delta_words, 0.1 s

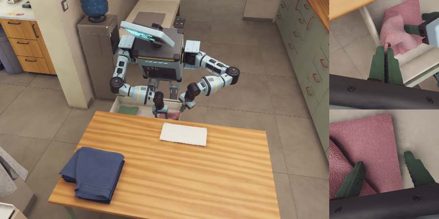R -28 1337 1292, 9 100 -1, -99 9 13, 64. L 119 1197 1239, -33 94 6, -67 -28 69, 3. Base. Camera 2033, 0 69 72, 100 0 0

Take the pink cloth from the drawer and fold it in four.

R right 2 down 2 tipaway 0 close 4 L tipaway 0 close 3 B500500500
